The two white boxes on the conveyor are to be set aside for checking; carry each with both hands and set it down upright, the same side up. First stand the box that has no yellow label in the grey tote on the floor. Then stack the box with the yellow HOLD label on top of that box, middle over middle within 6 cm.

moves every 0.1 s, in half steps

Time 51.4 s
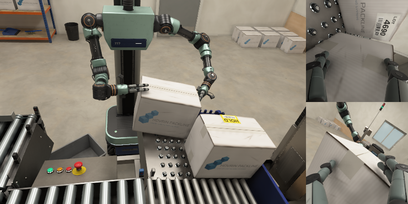C538 R494668491590514542542443430101t500439645i512558646m488558646e427679542 L578700500451532419509409459126t500575645i512426647m488426646e597645618

Lt500499501
hold
Rt500503501
R502502501498500499500
R508498500501494504500t500504500 Lm500501500
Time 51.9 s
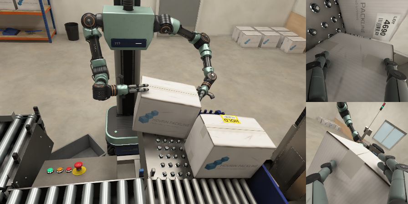C538 R494668491589514543543443430101t500440646i512558646m488558646e427679542 L578700500451532419509409459126t500575646i512426647m488426647e597645618

R515492500505488510500
R520488502508482515500
R522486503509480518500t500505501
R518484503507488513500
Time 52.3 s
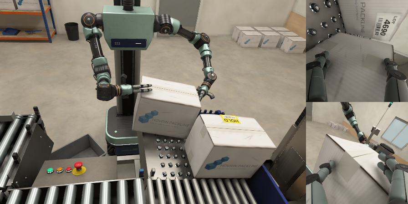C538 R497667491581521555557452434103t500438645i512558646m488558646e432672535 L578700500451532419509409459126t500575646i512426647m488426646e597645618

R510484503t500507502
R503484503t500509502
R503484503
R503488503t500510502
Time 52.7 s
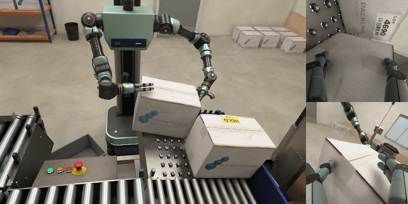C538 R498665491579523557560454434103t500438645i512558646m488558646e433670533 L578700500451532419509409459126t500575646i512426647m488426646e597645618

Rt500510502
Rt500511502
Lm500502501
Rt500512501
hold
Rt500512501 Lt500499500
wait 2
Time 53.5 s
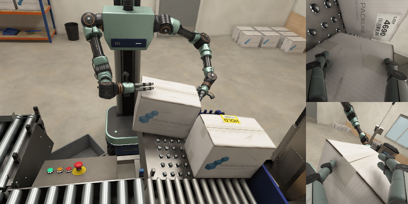C538 R498664491579523557560454435101t500440645i512558646m488558646e433670533 L578700500451532419509409459126t500575645i512426647m488426647e597645618

L495498503503500503500
L498500499506500506500t500499500
L498500493515502505500
L493502487522504503500
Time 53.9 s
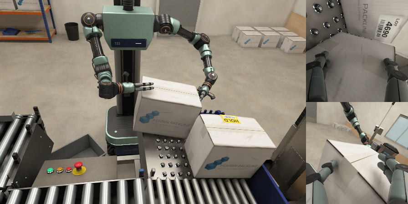C538 R498664491579523557560454435098t500443646i512558646m488558646e433670533 L578700500450536421510412453126t500574645i512426647m488426647e596646617

L493500489516504501500t500501500
R499496502t500507501 L491498495509502499500
R487492502504506495500t500506501
R472488504508510494500
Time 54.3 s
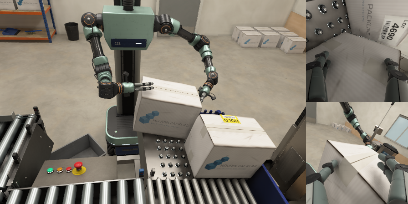C538 R497664491580522556559454433096t500445646i512558646m488558646e432671534 L578701498449543425508416446126t500576645i512426647m488427647e596648615

R460488508508510494500t500504501 L491494503
R453494510508510494500t500501500i500496500m500496500 Lt500499501m500499500
R457500512514514490500i500495501m500495501 L494494505t500499501
R460504513521520488500t500496499i500497500m500497500 L494492505502498501500
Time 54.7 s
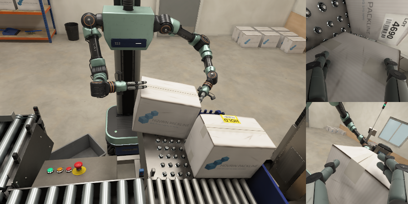C538 R489662493586514550550457425090t500449647i512556647m488556647e425677539 L577701498449543425508416446126t500575646i512426647m488426647e596647615

R464504516521522486500t500502500i500495501m500495501 L492490504502496501500t500499500
R467504517521522486500t500496499i500501500m500501500 L492488506m500501500
R474504517521522486500i500501500m500500499 L494488506500496500500
R480506517521522486500t500497499m500501499 L494490506
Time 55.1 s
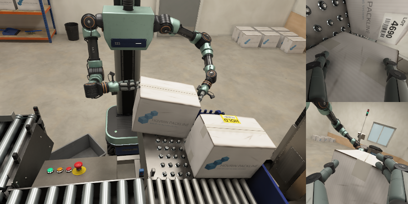C538 R483663495593498535533466412091t500446646i512554647m488554647e417686551 L576699499451543425510416446126t500574646i512426647m488425646e598642616

R488508517521522486500 L492490504500498500500t500501499
R493510515521522486500 L494490505500496500500
R497508516521522486500 L494492505t500502499m500503501
R502508515521520488500 L495494503t500501500
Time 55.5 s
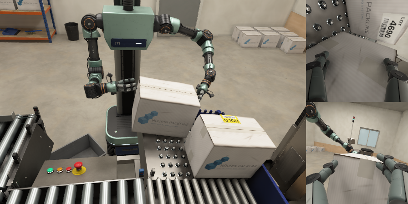C538 R481665498597484518514478403092t500445645i512555647m488554646e414691565 L576698499452543424511417446126t500574645i512426647m488425646e600638616

R504508514518518489500 Lm500503501
R503506511513514492500 Lm500503501
R500504506508508494500 Lm500504501
hold
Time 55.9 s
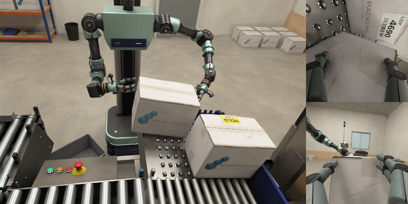C538 R482666500597477506503488401092t500445645i512555647m488554646e415692574 L576698499452543424511416446126t500575646i512426647m488426646e600638616

R497500501
hold
R499498502
R506500502
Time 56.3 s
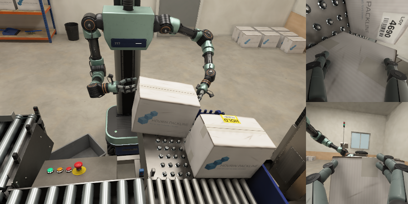C538 R483667500597477506503488401092t500445645i512555647m488554646e415692574 L576698499452543424510416446126t500575646i512426647m488427646e600638616

R514504502
R514504502 L493496502
R508502502 L491494503
Rm500500501 L492492504503506497500m500502502
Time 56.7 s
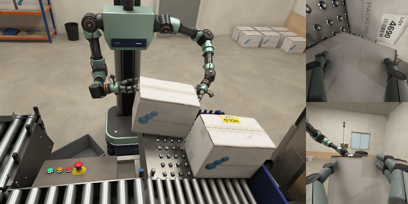C538 R485667500597476506503488401092t500445645i512555647m488554646e418692574 L576698499453544424510417446126t500575645i512426647m488427646e600637615

L499490504504514493500
L506488502506522487500
Rt500500501 L511488504509528484500m500499500
L513488504510530480500m500498499
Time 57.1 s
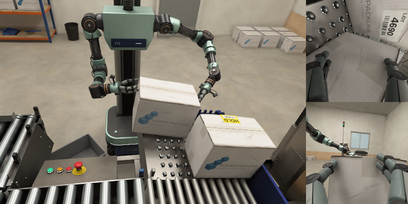C538 R485668500597477505503488401093t500444645i512555647m488554647e418692575 L579697499446552434496420440126t500576645i512426647m488427648e600639613

L515486505510532480500
L514486502511532478500
L513486500511532478500
Rm500501501 L513486498510532480500
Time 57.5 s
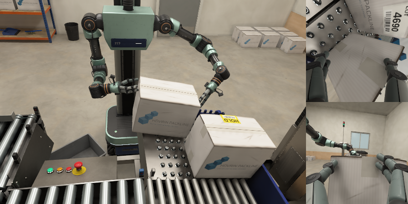C538 R485668500597477505503488401093t500444646i512555647m488553647e418692575 L584695499442564450474427437126t500575646i512426647m488426647e598646607

Rt500501500 L512484495510532480500
L510484495511532478500
Rm500502500 L509484492511532478500
L509484492510532480500t500502499
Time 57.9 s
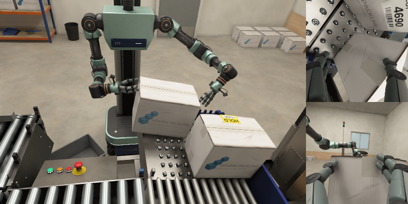C538 R485667500597477505503488401092t500445646i512555647m488554647e418692575 L588692498442574467452436440126t500573646i512426647m488426647e594654593

L507486492510532480500t500503499
L504488493510526482500
L500490494506520487500t500504498
Rt500501499m500502499 L494494498502514492500t500505498
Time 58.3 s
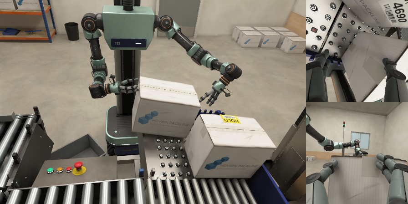C538 R485667500597477506503488401092t500445646i512555647m488554647e418692575 L590690497445581480438444444126t500572647i512426647m488426647e589657580

Lt500506498
L491498501t500506498
Rm500501500 Lt500506497
Lt500507497
L489498503
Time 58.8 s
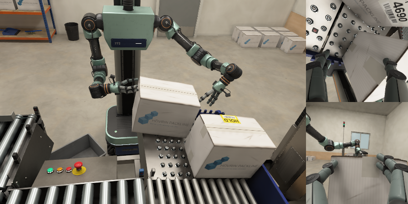C538 R485667500597477506503488401093t500445645i512555647m488555646e418692575 L591690497445581481438445445126t500573646i512426647m488426647e589657579

Rt500500501 L487498502t500507497
R504498501m500500501 L485496502499506497500
R504498501500498500500 L483496501
R504500501 L481498500499508497500t500508496
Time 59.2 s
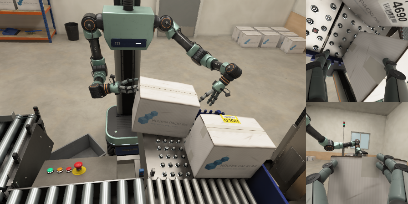C538 R485667500597477506503488401093t500444645i512555647m488554646e418692575 L590690497446582480437445445126t500572647i512426647m488426647e589657579

R506500502 L480498502
L480498502498510499500t500510495
R508500500 L479500502t500511495
L477500501499510497500t500512495
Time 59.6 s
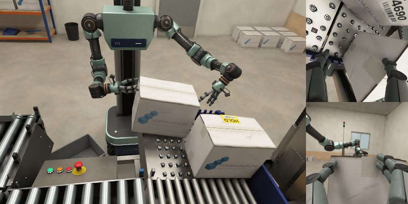C538 R485667500597477506503488401093t500444645i512555647m488554646e418692575 L590690496445581481437445445126t500571646i512426647m488426647e589657579

Rt500502501 L477500501t500514494
Rm500502501 L475500500499512497500
R511502499t500503500 L474500502t500515494
L474500502t500516493
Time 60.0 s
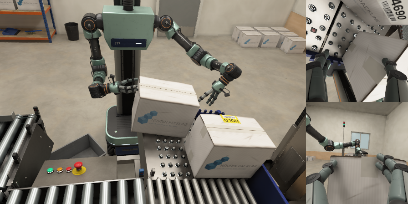C538 R484667500597477506503488401094t500443646i512555647m488553646e417692575 L589690496445581481437445446126t500571647i512426647m488426647e589657579

Rt500504500m500503501 L474500502t500517493
Lt500518492
Lt500518491
Rt500504501 Lt500519490
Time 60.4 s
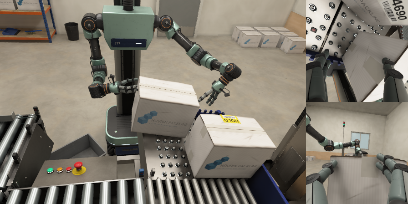C538 R484667500597477506503488401093t500444645i512555647m488554646e417692575 L589690496445581481437445445126t500572648i512426647m488426647e589657579

R515502500500496500500 L475498500497514497500
Rm500503502 Lt500519490
Rt500504501 Lt500520489
Rt500504501 L472498502
R515500500500498500500 L470498503497516497500t500521489
